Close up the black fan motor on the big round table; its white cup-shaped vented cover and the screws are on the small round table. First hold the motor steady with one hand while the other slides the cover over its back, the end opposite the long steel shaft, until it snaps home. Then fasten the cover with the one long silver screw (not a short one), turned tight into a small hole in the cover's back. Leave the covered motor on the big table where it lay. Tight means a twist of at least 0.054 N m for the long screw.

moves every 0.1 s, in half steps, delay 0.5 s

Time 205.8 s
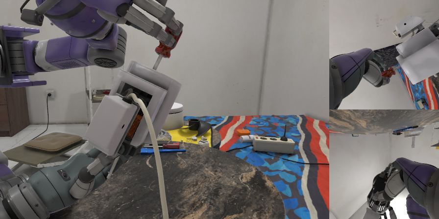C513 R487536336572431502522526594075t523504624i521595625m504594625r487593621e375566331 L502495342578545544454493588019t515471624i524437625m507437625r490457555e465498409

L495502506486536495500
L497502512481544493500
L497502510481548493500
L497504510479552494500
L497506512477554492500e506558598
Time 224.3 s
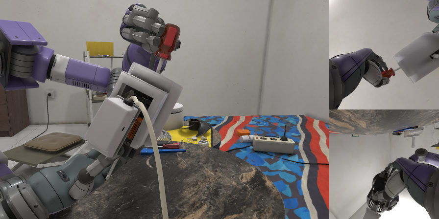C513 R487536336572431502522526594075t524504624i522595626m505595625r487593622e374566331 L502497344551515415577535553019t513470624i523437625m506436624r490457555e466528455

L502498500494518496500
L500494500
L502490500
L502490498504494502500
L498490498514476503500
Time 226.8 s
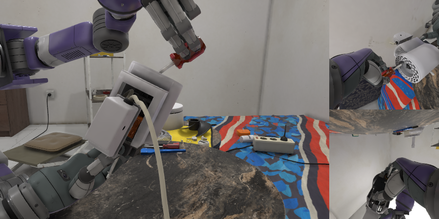C513 R487536336572431502522526594075t524504624i521595625m504594625r487593622e374566331 L510499339557580516498482598019t515470624i523436625m506437624r490457555e466487417

L472492504500468452500e500530476
Rt496558482i500461497m500480498 L476494502501476460500e498536470
L480496502502484472500e498538472
L488498501501492486500e499526484
hold
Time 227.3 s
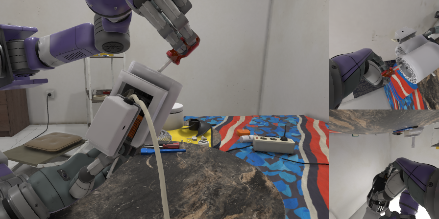C513 R487536336572431502522526594075t524504624i521595625m504594625r487593622e374566331 L507497340569568526479485596019t515470624i523436625m506437624r490457555e466488418

hold
hold
hold
hold
hold
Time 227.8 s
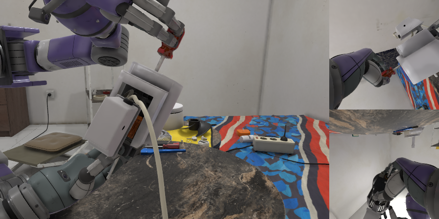C513 R487536336572431502522526594075t523504624i521595626m504595625r488593622e374566330 L503495341579548538460493592019t515470624i523436625m506437624r490457555e466497412

L500500502502500500500
L500502502504500502500
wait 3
L498500500
hold
L498502500
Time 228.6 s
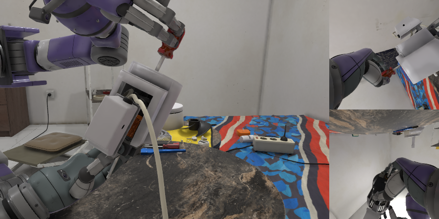C513 R487536336572431502522526594075t523504624i521595626m504595625r488594622e374566330 L503495342579548539460491591019t515470624i523436625m506437624r490457555e466497412

L498502500
L498502500
L498502500
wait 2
L496500504492516499500
L495502506486532495500
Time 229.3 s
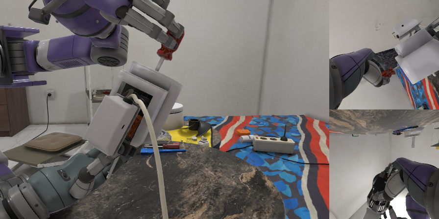C513 R487536336572431502522526594075t523504624i521595626m504595625r488594622e374566330 L503496341579548539461491591019t515470624i523436625m506437624r490457555e466497412

L497502510483538493500
L497504508483542493500
L497504508481544493500
L497504510481546493500e507532588
L497506508481548493500e499530592
L499508510479552494500e493532593
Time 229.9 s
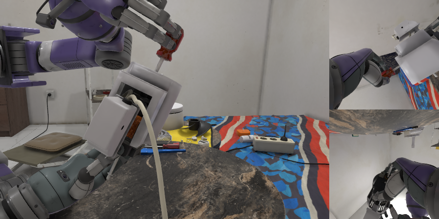C513 R487536336572431502522526594075t523504624i521595626m504595625r488594622e374566330 L502496342583548527471496596019t514470624i523436625m506437624r490457555e468500418

L499508510479554494500e489530587
L501512510479554494500i500509498e485522582
L501508508480548496500e485508563
L501506508484538495500e489504541
L504508506486534495500e492516523
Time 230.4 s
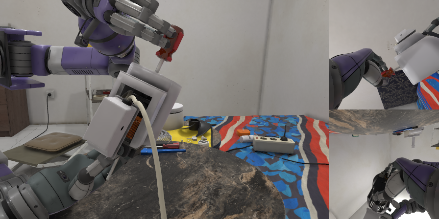C513 R487536336572431502522526594075t523504624i522595626m504595625r488594622e374566330 L502497342589543483513514598019t513470624i523436625m506436625r490457555e471509440

L506508504486534497500e494540502
L506506504486534497500e496566478
L506506504486536495500t505485496e495582458
L506506504483540493500
L506508504481544493500
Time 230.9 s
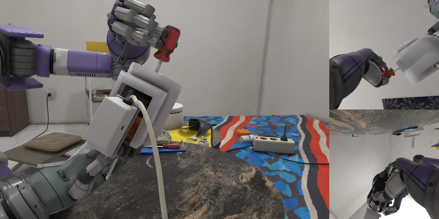C513 R487536336572431503522526594075t523504624i522595626m504595625r488594622e374566330 L501497343573530439554528579019t512470624i524437625m506436625r490457555e467514459

L506508504481544493500
L506508502481544493500t506485496
L506506500481542493500
L506506500484538495500
L504500500490524497500
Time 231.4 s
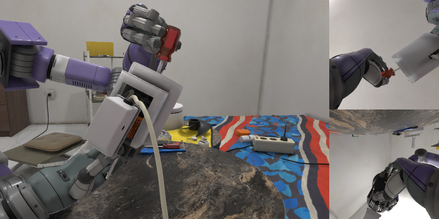C513 R487536336572431502522526594075t523504624i522595626m504595625r488594622e374566330 L502497343553519417575534556019t512470624i524437625m506436625r490457555e466529453

L502492500498510498500
L502488500
L504488500502498500500
L500490498508482501500
L494490496520464504500
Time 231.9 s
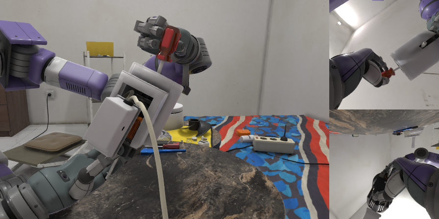C513 R487536336572431502522526594075t523504624i522595626m504595625r488594622e374566330 L503498344517501402592535516019t513470624i524437625m506436625r490457555e467531434

L489490493531452506500
L489490487539444507500
L491490485543442511500
Rt498559481r500492500 L495492484543444513500e511410533
L499494482547444514500e511410491
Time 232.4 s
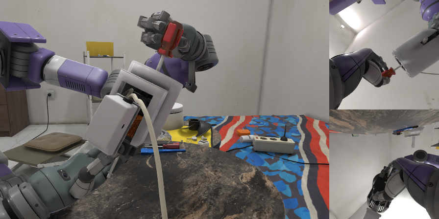C513 R487536336572430502522526594075t523504624i522595626m504595625r488594622e374566330 L504496344512500401593534511019t516471624i524437626m506436625r490457555e468529434

L506498477554438520500e512408445
L516498477558432527500e506402405
L522500480555432532500e495410390
L521502486549438532500e483420387
L517506493541448531500
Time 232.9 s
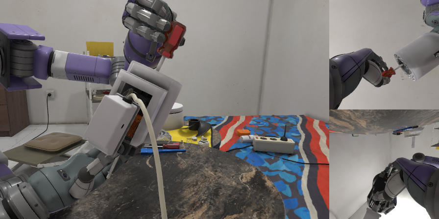C513 R487536336572430502522526594075t523504624i522595626m504595625r488594622e374566330 L504495341558536427570525567019t516471624i524436626m506437625r490457555e469516451

L516506497532458527500
L508502501519476516500
hold
L500500502500498500500t501485495i498510496
L500500500
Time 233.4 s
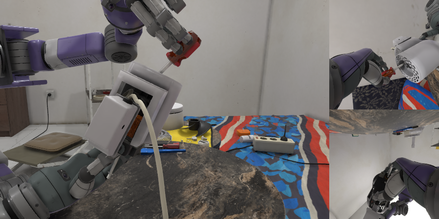C513 R487536336572431502522526594075t523504624i521595626m504595625r487594622e374566330 L508497338568572487522497597019t516471624i524436626m506437625r490457555e469493428

hold
L496496502500498496500
L487492507498484480500
L477486510497468462500e509514513
Re502496500 L471486508496464450500e506526498
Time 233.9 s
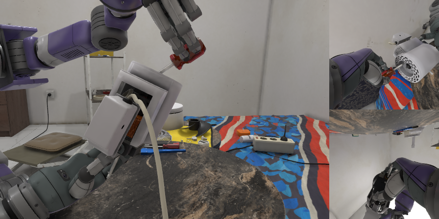C513 R487536336572431502522526594075t523504624i521595626m504595625r487594622e374566330 L510499339555582517500480598019t516471624i524436626m506437625r490457555e465486416

Re504498500 L470490506498466450500e503530482
L474494504501474458500e500540472
L478494502502484470500e497536468
L488498501501492484500e499524482
hold
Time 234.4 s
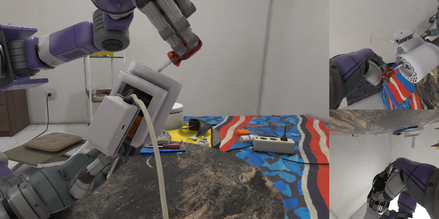C513 R487536336572431502522526594075t523504624i521595626m504595625r487594622e374566330 L508497340564573523485482597019t515471624i523437625m506437625r490457555e466488418

hold
hold
hold
L498500500
hold
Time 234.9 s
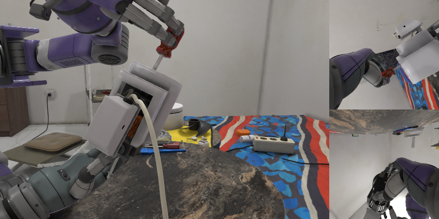C513 R487536336572431502522526594075t523504624i521595626m504595625r487594622e374566330 L503495342578550537461492592019t515471624i523437625m506437625r490457555e466496413

L498500500502498496500
L500500500501498492500
hold
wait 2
L498502500
L498504500
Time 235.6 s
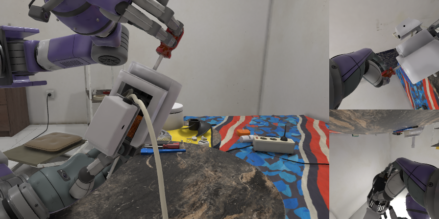C513 R487536336572431502522526594075t523504624i521595626m504595625r487594622e374566330 L503495342579548538460492591019t515471624i523437625m506437625r490457555e466496412

L498504500
L498502500e500510496
L498502500
hold
hold
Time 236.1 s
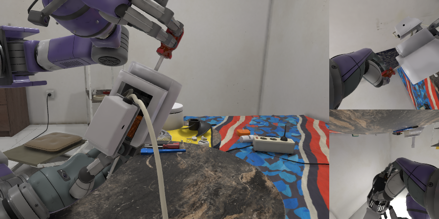C513 R487536336572431502522526594075t523504624i521595626m504595625r487594622e374566330 L503495342580546538460493591019t515471624i523437625m506437625r490457555e466497412

L498500500
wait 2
L496502504494514498500
L495502506488528497500
L497504508486534495500
Ri498460496m501480497r500491500 L496504506485538493500
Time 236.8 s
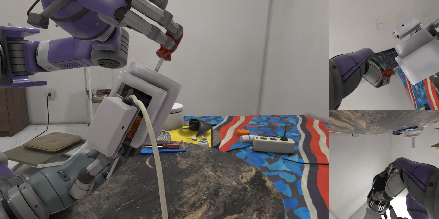C513 R487536336572431502522526594075t523504624i521595626m504595625r487593622e374566330 L502496341580546538460493591019t515471624i523437625m506437624r490457555e466498412

L497504508486540495500
L497506508484542495500
L497508508481544493500
L497510510481546493500e496548581
L499510510481548493500
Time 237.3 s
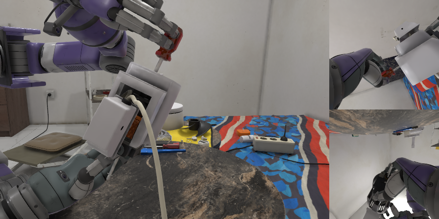C513 R487536336572431502522526594075t523504624i521595626m504595625r487594622e374566330 L502496342587546517479502598019t514471624i523437625m506437624r490457555e469503421

L501508508481550493500
L499510508479550494500
L499510508479548494500t505485497i499509498
L501510508484542495500
L505508508486534497500
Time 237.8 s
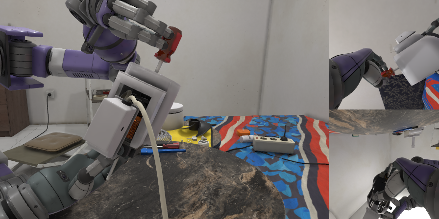C513 R487536336572431502522526594075t523504624i520595625m504594625r487593622e374566330 L502497342589541479515517597019t513471623i523437625m506436625r490457555e470513442

L506508505488530497500t507484495i499508497e495522506
L506508504488534495500e496562476
L504510502484540495500
Rt495559482i500460497m501480498r501491500 L504510504484540495500
L504508504484538495500t508484496
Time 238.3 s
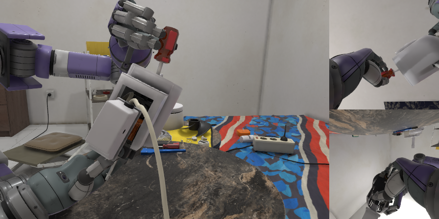C513 R487537336572431502522526594075t524505624i520595625m504594625r487593622e374566330 L501498343570527434558531575019t512471624i523438625m506436625r490457555e467517459

L504506502484538495500
L504508502486534495500
L500506500492522497500
hold
L498504498500502500500
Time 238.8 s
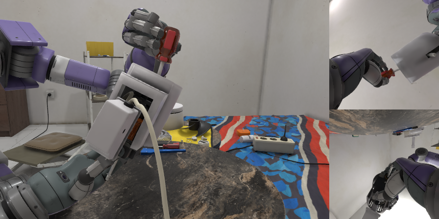C513 R487536336572431502522526594075t524505624i521595625m504594625r487593622e374566330 L502498344546513412580536547019t512471624i523438625m506436625r490457555e466530453

hold
Lt509484496
L500498498
L504490500
L504488502
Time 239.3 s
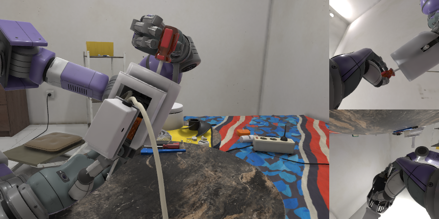C513 R487536336572431502522526594075t524504624i521595626m504594625r487593622e374566330 L502498344527503404589537527019t513471624i523438625m506436625r490457555e466534443

L502488502502498500500
L500488498510480503500t504484495
L495488492523462506500
L491492491531454508500t500484495
L493492487535454507500
L495494486535456509500
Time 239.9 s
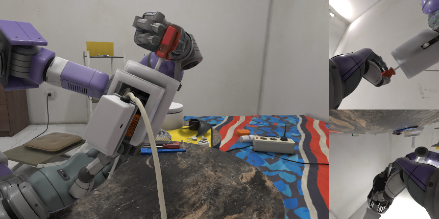C513 R487536336572430502522526594075t523504624i521595626m504594625r487593622e374566330 L503497344527504404589537527019t517471624i523437625m506437624r490457555e466532442

L499494486537454513500
L503496486539454517500
L509494481542452519500
L514498481546448522500t500485495
L520502480553442532500
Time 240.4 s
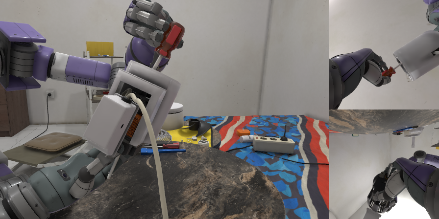C513 R487536336572430502522526594075t523504624i521595626m504594625r487593622e374566330 L503495342554526420574531560019t518471624i523436625m506437624r490457555e468521454

L523506484551440538500
L519508490545446536500
L514506497530462528500
L504502500515482515500
Lt500485495
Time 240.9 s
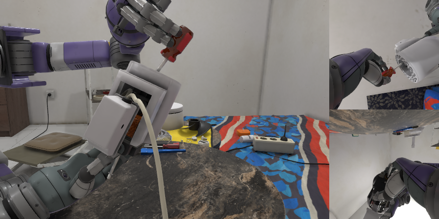C513 R487536336572431502522526594075t523504624i521595626m504594625r487593622e374566330 L506496339573559466535510593019t517471624i523436625m506437624r490457555e470499443

hold
L500500498500500498500
L500500500
hold
hold
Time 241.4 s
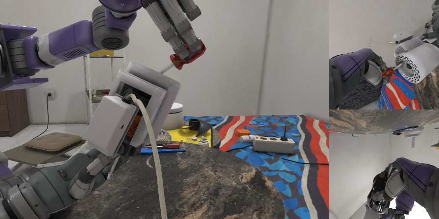C513 R487536336572431502522526594075t523504624i521595626m504594625r487593622e374566330 L510499339556581517498481598019t517470624i523436625m506437624r490457555e465486418

L485490509496480478500e505506518
L469484517492462454500e511520515
Re502498498 L465484513494462446500e507540491
L468490507498466448500e503566462
L472494502501472458500e496564450
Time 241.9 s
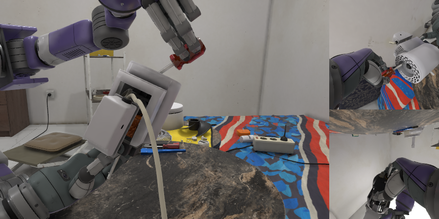C513 R487536336572431502522526594075t523504624i521595626m504594625r487593622e374566330 L510499339557581517498481598019t515470624i523436625m506436624r490457555e465486418

L480498502502482470500t500485496e495546466
L486498501501490482500e497524482
hold
L498498500
hold
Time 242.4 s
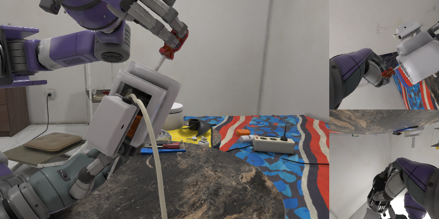C513 R487536336572431502522526594075t523504624i521595626m504594625r487593622e374566330 L504495342577554533464493593019t515470624i523436625m506436624r490457555e467494416

hold
hold
L500500500496500498500e500512496
L500502500494498496500e500522496
L500502500496500496500
L498500500498500498500
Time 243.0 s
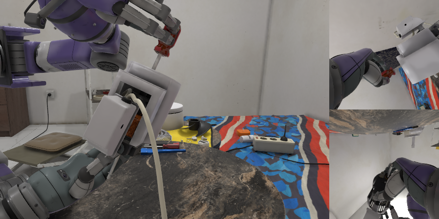C513 R487536336572431502522526594075t523504624i521595626m504594625r487593622e374566330 L502495342580545539458497591019t514470624i523436625m506436625r490457555e466500411

hold
hold
hold
L498500500502500502500
L498502500
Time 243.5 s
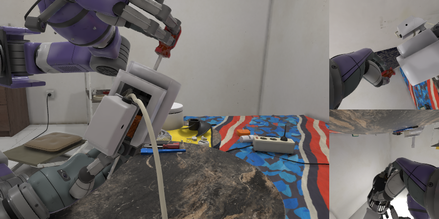C513 R487536336572431502522526594075t523504624i521595626m504594625r487593622e374566330 L502495342581545538458501591019t514470624i523436625m506436625r490457555e466503411

L498502500
hold
L498502500
hold
hold
Lt503485496
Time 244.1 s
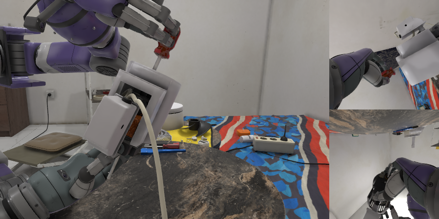C513 R487536336572431502522526594075t523504624i521595626m504594625r487593622e374566330 L501495342580546538457500590019t514470624i523436625m506436625r490457555e466503411

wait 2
L498502500
L498504500
L498506500
hold
L496504498
hold
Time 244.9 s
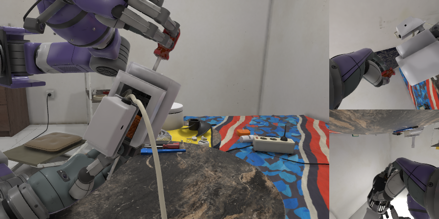C513 R487536336572431502522526594075t523504624i521595626m504594625r487593622e374566330 L501496342580546538457500590019t514470624i523437625m506436625r490457555e466504411

hold
hold
L498504500500504500500
L496506502498510498500
L496506504492520497500t505485496
